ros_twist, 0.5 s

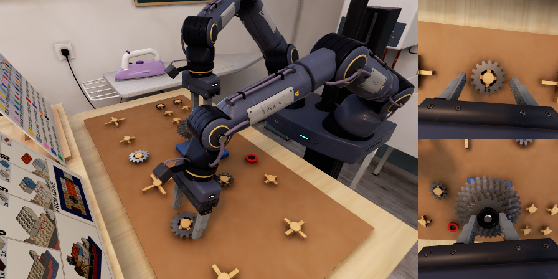R 555 -62 157, 0 -1 -100, 14 -99 1, 41. L 734 156 46, 28 0 -96, 0 -100 1, 82. Base. Camera 879 460 482, -46 -68 -56, -83 56 0

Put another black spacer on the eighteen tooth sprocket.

right_twist: {linear: {x: 0.001, y: 0.000, z: -0.019}, angular: {x: 0.00, y: 0.00, z: 0.00}}
right_gripper: {position: 0.031}
left_twist: {linear: {x: 0.002, y: 0.001, z: -0.020}, angular: {x: 0.00, y: 0.00, z: 0.00}}
left_gripper: {position: 0.082}
cmd_vel: {linear: {x: 0.000, y: 0.000}, angular: {z: 0.000}}
